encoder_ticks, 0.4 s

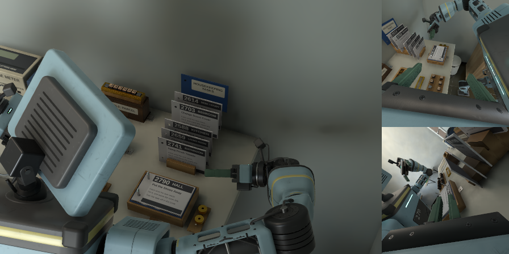R joints -8 112 16 92 10 76 -68, 469 -343 91, 1 98 -22, 66 -17 -73, 14. L joints 104 34 -27 129 -72 83 -7, 365 61 255, -2 -84 -54, -98 11 -14, 110. Torso joints 285. Base. Camera -530 -492 1295, 69 14 -71, 20 -98 0
1955,3317,2227,3095,2160,2915,1272,14,3232,2432,1746,3515,1234,2995,1971,110,285,0,0,2048

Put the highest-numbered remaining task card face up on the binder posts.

1883,3310,2327,3058,2142,2854,974,14,3233,2431,1746,3514,1234,2996,1971,110,285,0,0,2048
